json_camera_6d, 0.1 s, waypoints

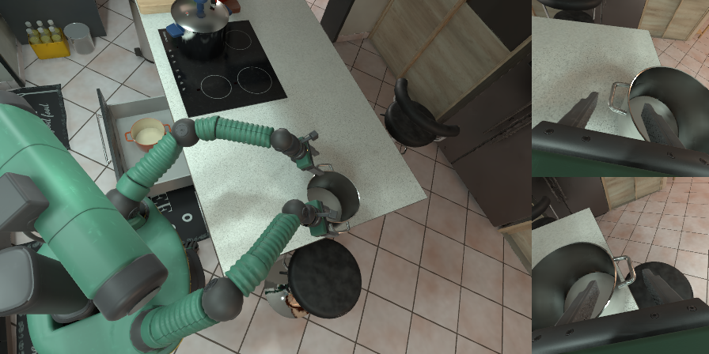R 237 165 1043, 59 25 77, 14 91 -40, 75. L 204 -54 1140, 59 25 77, 14 90 -40, 75. Base. Camera 1865, 18 -42 -89
{"right": {"position": [0.237, 0.165, 1.043], "rotation": [0.798, -0.344, -0.495, 0.141, 0.905, -0.401], "gripper": 0.075}, "left": {"position": [0.204, -0.054, 1.140], "rotation": [0.796, -0.345, -0.497, 0.140, 0.905, -0.402], "gripper": 0.075}, "base": [0.000, 0.000, 0.000]}

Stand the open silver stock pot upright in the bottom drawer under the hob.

{"right": {"position": [0.259, 0.178, 1.075], "rotation": [0.798, -0.338, -0.498, 0.134, 0.907, -0.400], "gripper": 0.075}, "left": {"position": [0.220, -0.042, 1.171], "rotation": [0.797, -0.337, -0.501, 0.134, 0.908, -0.397], "gripper": 0.075}, "base": [0.000, 0.000, 0.000]}
